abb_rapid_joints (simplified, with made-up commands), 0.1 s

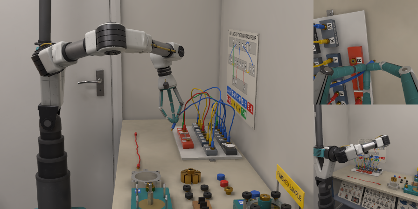R joints 118 46 -118 102 -87 71 90, 568 -191 131, 21 -4 -98, -77 61 -18, 1, tips 0 -5 200, 6 4 198, -6 6 200. Torso joints 309. Base. Camera 350 -1933 583, 8 97 -21, 100 -8 0
MoveAbsJ [118.4,46.3,-118.4,101.8,-86.7,71.3,90.4], v10, fine, tool0;
g_MoveTo 1.1;
Set_thumb [0.0,-4.8,199.8];
Set_index [6.4,3.9,197.9];
Set_middle [-6.2,5.9,200.2];
Set_torso [309.5];
Set_base [0.0,0.0,0.0];

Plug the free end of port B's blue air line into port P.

MoveAbsJ [120.9,50.4,-117.0,113.4,-102.6,60.4,106.3], v500, fine, tool0;
g_MoveTo 0.0;
Set_thumb [0.0,3.6,196.5];
Set_index [2.3,1.3,195.9];
Set_middle [4.1,-2.5,195.7];
Set_base [-0.1,0.0,0.0];
